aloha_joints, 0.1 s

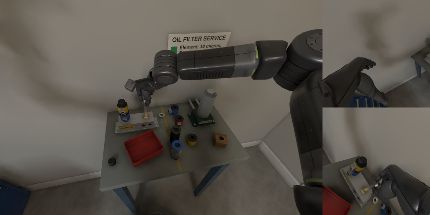R joints 118 30 -110 103 76 -53 56, 538 -46 939, 0 0 -100, 91 43 0, 0, tips 12 36 124, 18 57 126, 6 44 69, -10 40 61, -21 40 55. L joints 120 63 -64 94 85 -104 29, 467 369 1188, 0 0 -100, -100 0 0, 96, tips 15 12 123, 21 -106 124, 4 -106 125, -13 -107 122, -28 -104 102. Torso joints 217. Base. Head -12 38. Camera 135 -17 1307, 69 -17 -70, -21 -98 3
[2.096, 1.098, -1.117, 1.637, 1.476, -1.820, 0.503, 1.00, 0.015, 0.012, 0.123, 0.021, -0.106, 0.124, 0.004, -0.106, 0.125, -0.013, -0.107, 0.122, -0.028, -0.104, 0.102, 2.058, 0.531, -1.914, 1.797, 1.326, -0.926, 0.971, 0.00, 0.012, 0.036, 0.124, 0.018, 0.057, 0.126, 0.006, 0.044, 0.069, -0.010, 0.040, 0.061, -0.021, 0.040, 0.055, 0.217, 0.000, 0.000, 0.000, -0.217, 0.663]

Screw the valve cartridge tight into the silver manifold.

[2.098, 1.097, -1.117, 1.635, 1.476, -1.821, 0.502, 1.00, 0.015, 0.012, 0.123, 0.021, -0.106, 0.124, 0.004, -0.106, 0.125, -0.013, -0.107, 0.122, -0.028, -0.104, 0.102, 2.092, 0.400, -1.931, 1.794, 1.231, -1.216, 1.535, 0.00, 0.018, 0.052, 0.119, 0.019, 0.039, 0.119, 0.006, 0.044, 0.066, -0.010, 0.040, 0.059, -0.021, 0.040, 0.053, 0.217, 0.000, 0.000, 0.000, -0.217, 0.663]
